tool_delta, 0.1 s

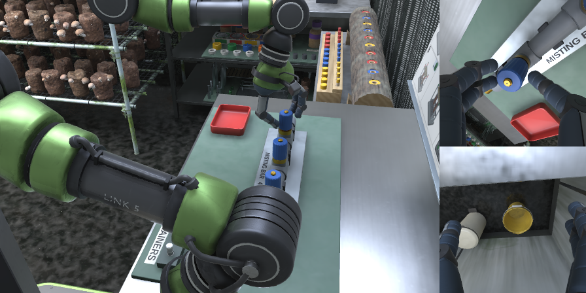R -42 530 294, 0 100 0, 98 0 -21, 126, tips 0 -75 146, 12 74 147, -12 74 147. L 129 499 812, 29 95 13, -86 31 -39, 36, tips 0 27 146, 12 -26 147, -12 -26 147. Base. Camera 617, -2 58 81, 100 4 0

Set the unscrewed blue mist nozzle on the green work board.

R500500500500500500500 L499500500499524572501t500500500i500500500m500500500 B500500500
